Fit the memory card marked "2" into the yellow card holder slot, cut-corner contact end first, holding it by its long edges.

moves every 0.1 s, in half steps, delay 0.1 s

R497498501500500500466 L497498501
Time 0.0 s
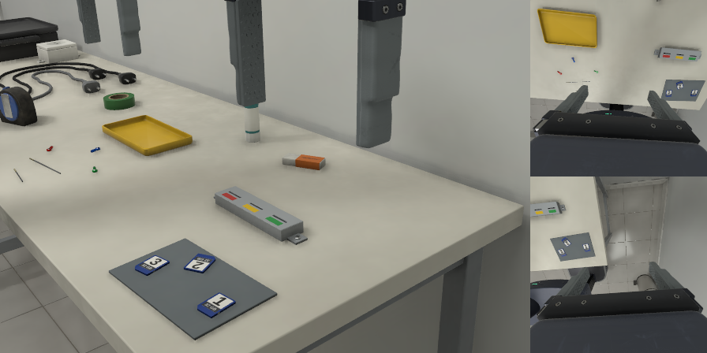C524 R510533347500600500562500421110e434468327 L452539449500600500562500421110e375470448

R490506508503510499500
R480518519508528497500
R467532533513546495500 L496500498
R459542547520564496500
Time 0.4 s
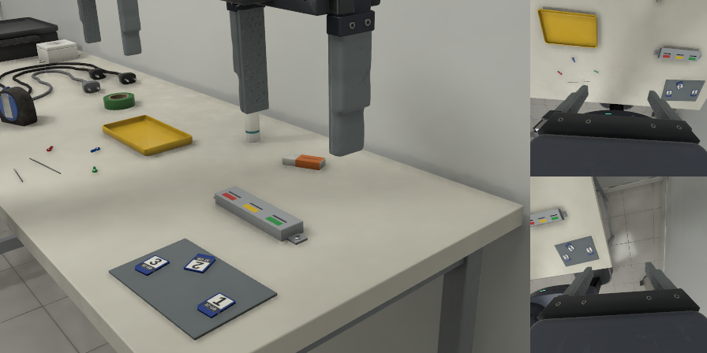C524 R506538352503600506541504409076e431468324 L452539449500600500562500421110e375470448

R453548553523574497500
R454550552526576501500
R457548551527574504500
R457548551528576506500
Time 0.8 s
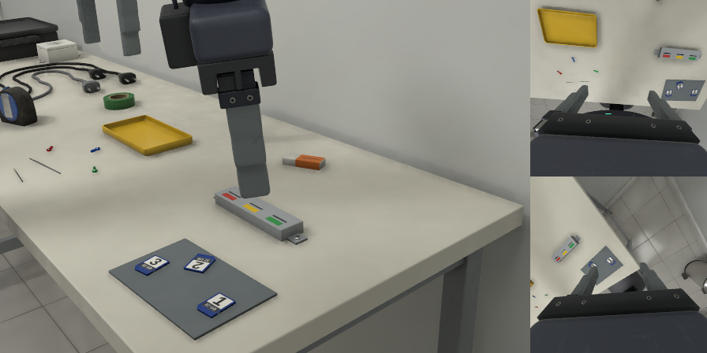C524 R498548361509598519495520402076e425469317 L452539449500600500562500421110e375470448

R461546546529574509500
R462546544532572512500
R464544545533572515500
R467544544534572518500
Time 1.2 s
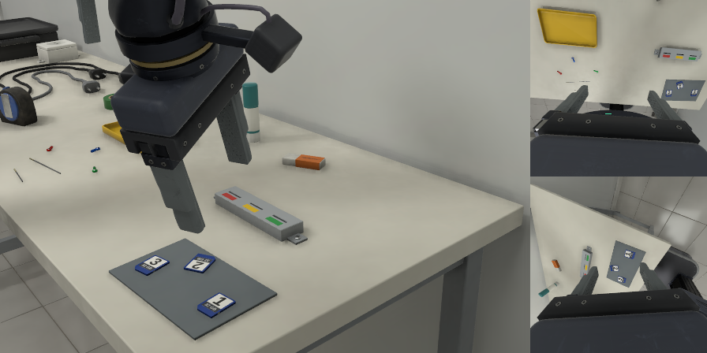C524 R490558371515593534445536425076e421469314 L452539449500600500562500421110e375470448

R470542541533568520500
R472542538534568522500
R474540537535566525500
R477540536538564528500
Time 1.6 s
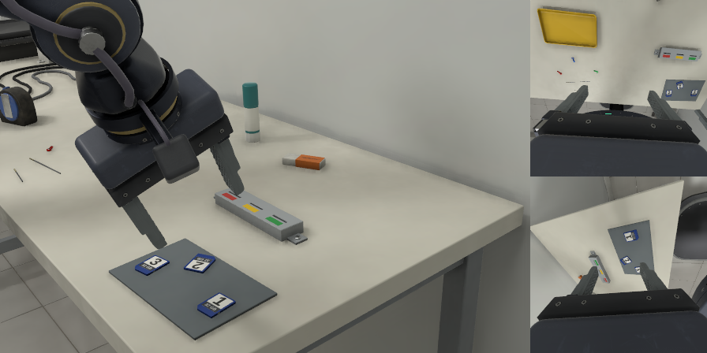C524 R485567379521586547412537471076e422469315 L452539449500600500562500421110e375470448

R482534529534554527500
R488528521528544521500
R490522517524536520500
R490522517524534520500
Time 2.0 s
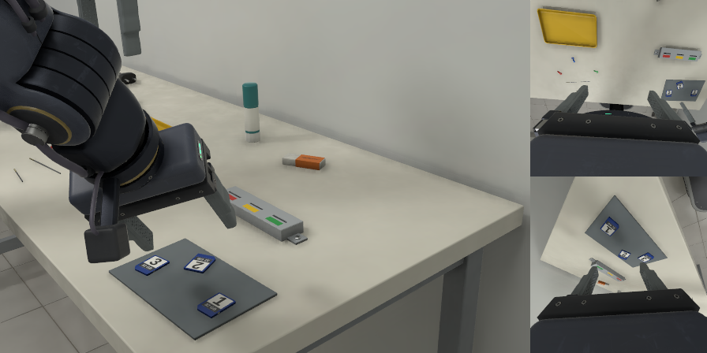C524 R482574385524578558403521513076e427468320 L452539449500600500562500421110e375470448

R494524517524534520500
R497524516525536522500
R499520513522530519500
R500516509516522514500e534500542
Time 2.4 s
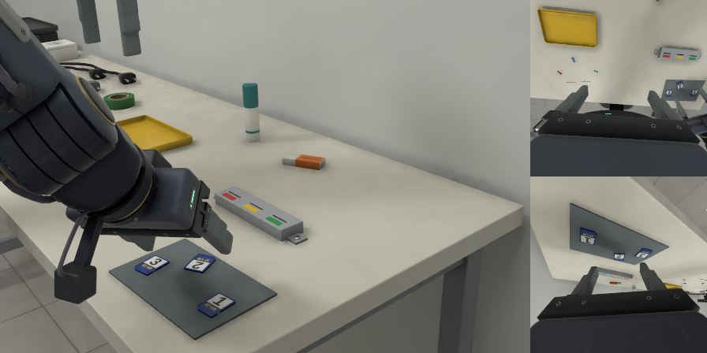C524 R481579388527573563406505534076e435468328 L452539449500600500562500421110e375470448

R500510504510512507500e521500532
hold
hold
hold
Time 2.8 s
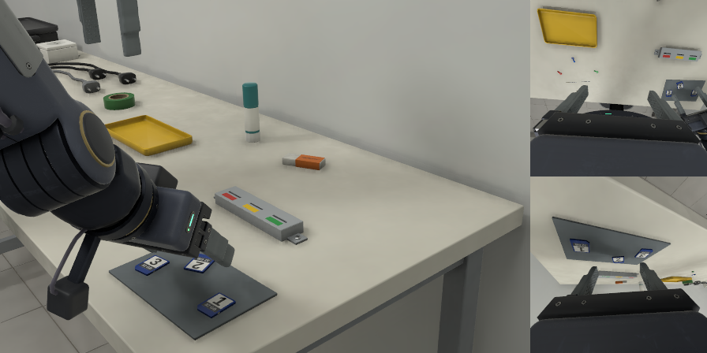C524 R482580388528571565408500539076e437468332 L452539449500600500562500421110e375470448

hold
hold
R497498501
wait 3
R500502504500502500460
R503508508500502500460
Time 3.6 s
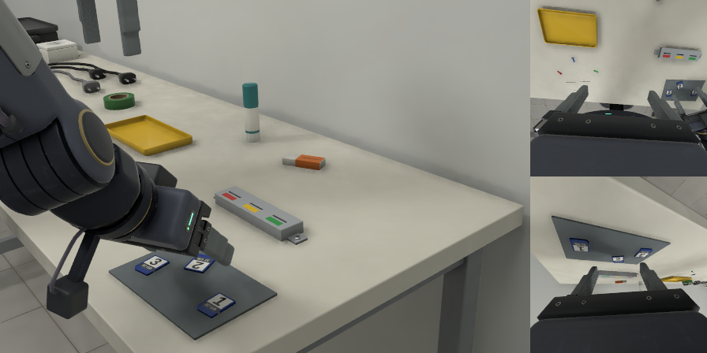C524 R482580389528571565408500540076e438468333 L452539449500600500562500421110e375470448

R502512510500502500460
R501512507
R500510504500500500469
R499508502
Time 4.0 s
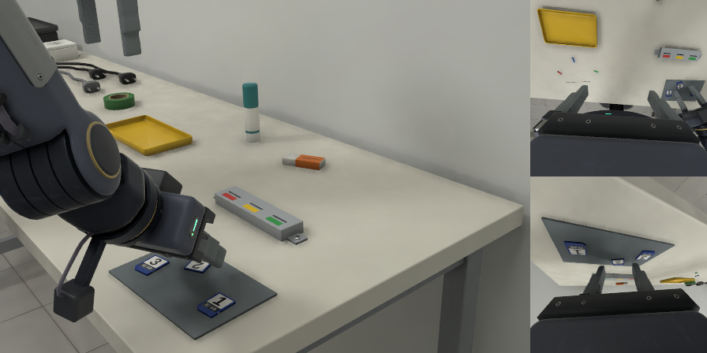C524 R482583390528571565408500540036e441469337 L452539449500600500562500421110e375470448

R499506502
R499506502
R499506502
hold
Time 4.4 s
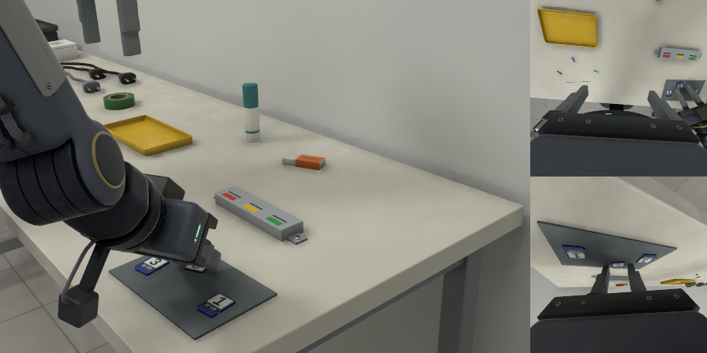C524 R483585391528571565409500540032e444469340 L452539449500600500562500421110e375470448

hold
R496500498
hold
hold
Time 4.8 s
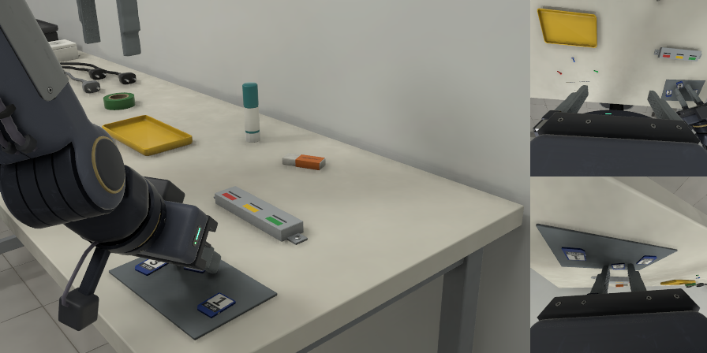C524 R482585391528571565408500540032e444469340 L452539449500600500562500421110e375470448

hold
R499498502500502500497
hold
hold
hold
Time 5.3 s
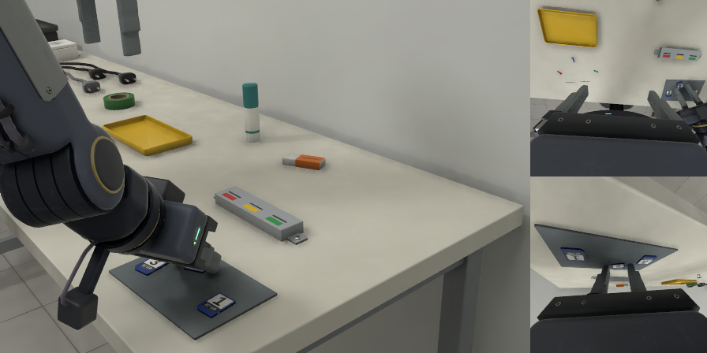C524 R483585391529571564409500541032e444469340 L452539449500600500562500421110e375470448

hold
R498498499500500500497
hold
R498498499500500500497
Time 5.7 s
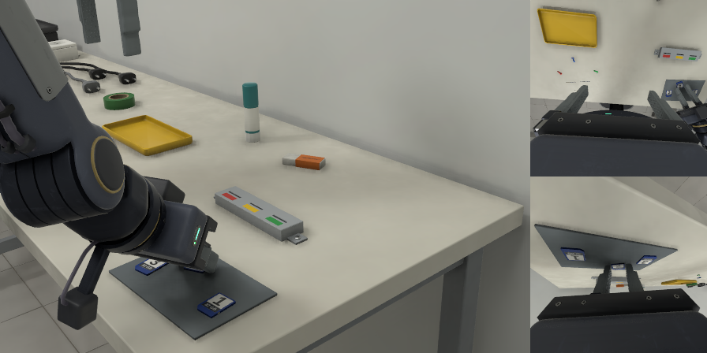C524 R483585391529571564409500541026e444469340 L452539449500600500562500421110e375470448

hold
R498500499500500500497
hold
hold
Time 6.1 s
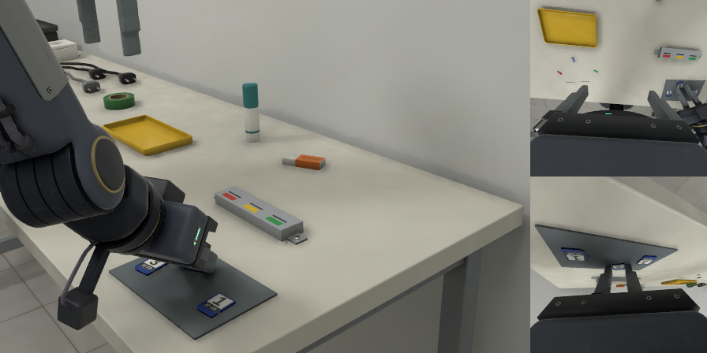C524 R483585391529571564409499541023e444469340 L452539449500600500562500421110e375470448

R498498499500500500496
R498498499500500500508
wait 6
R501482503493488486504
R504468506487476472500
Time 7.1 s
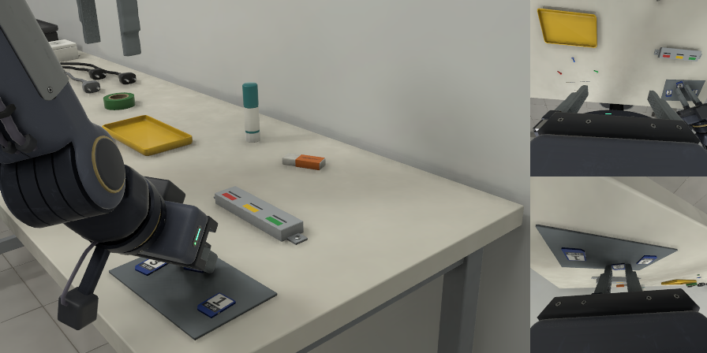C524 R483584391529571564408503538023e443469339 L452539449500600500562500421110e375470448

R508462510479464460500
R511468514474456451500
R515472520470450446500
R516476523468450446500
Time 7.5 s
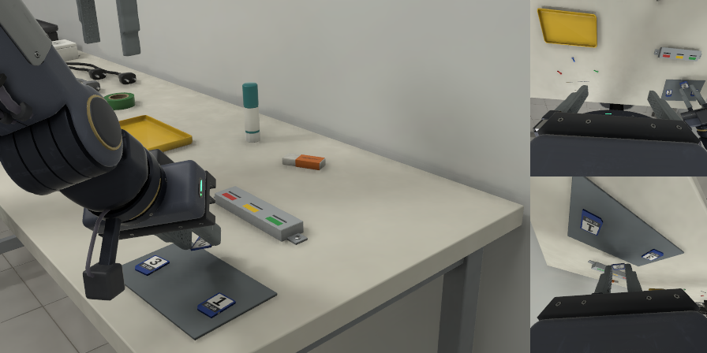C524 R485577394534572561408539506023e436467333 L452539449500600500562500421110e375470448

R517478525467450447500
R517480530465448447500
R518484533465448447500
R517486534462448448500
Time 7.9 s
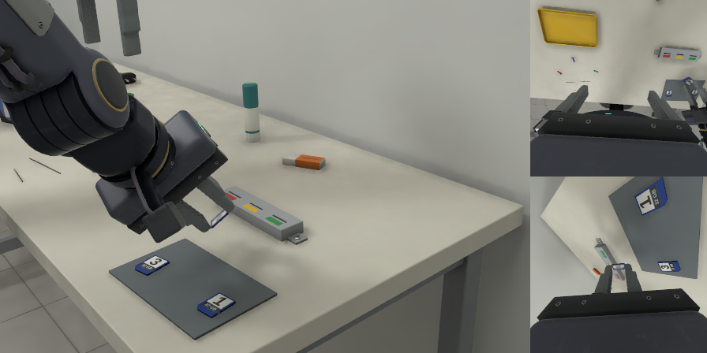C524 R489574400540572557434566464023e435466336 L452539449500600500562500421110e375470448

R516488536462448449500
R518490537462448449500
R516494536459448450500
R515496535459448450500
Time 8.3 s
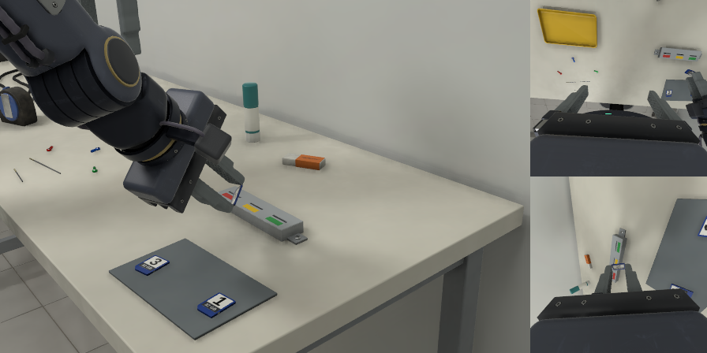C524 R493572407544572554474568431023e431465351 L452539449500600500562500421110e375470448

R513500534460450453500
R511504534457448454500
R508506530455450455500
R507508528455450455500
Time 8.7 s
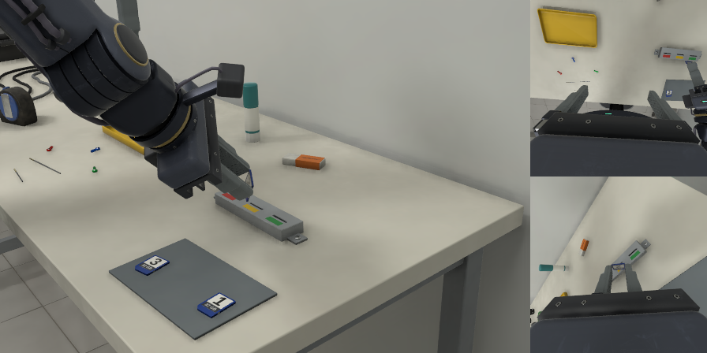C524 R496573414550572549523544413023e422468372 L452539449500600500562500421110e375470448

R503510521460456462500e455534594
R501512516467462467500e462536577
R500512509475474478500e472532562
R499512506483482485500e480530548
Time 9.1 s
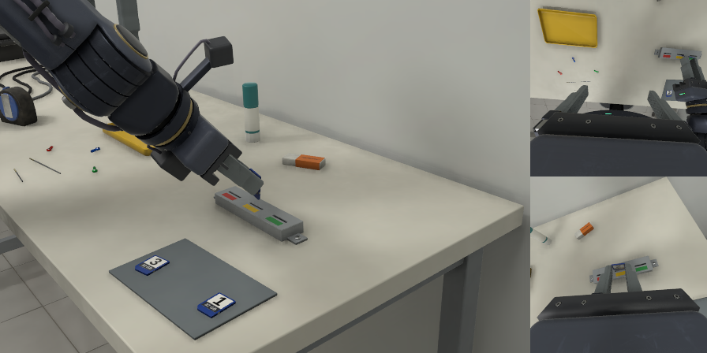C524 R497576418554571545558507419023e413475389 L452539449500600500562500421110e375470448

R498508504493490492500e492516527
Re499508511
R499500497500500500500
hold
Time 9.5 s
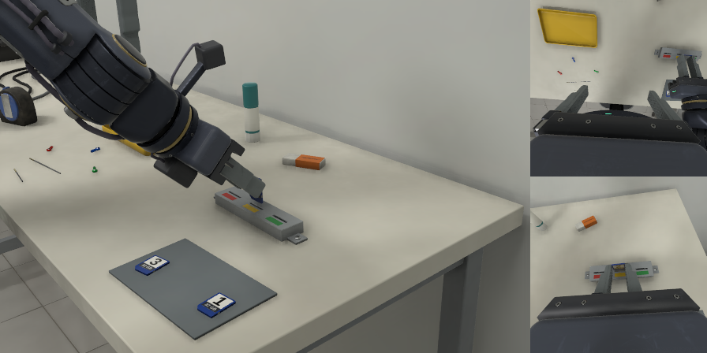C524 R497577419555571545561502421023e412477393 L452539449500600500562500421110e375470448

hold
hold
R498502499500502500500
R498504499500504500500
R498504499
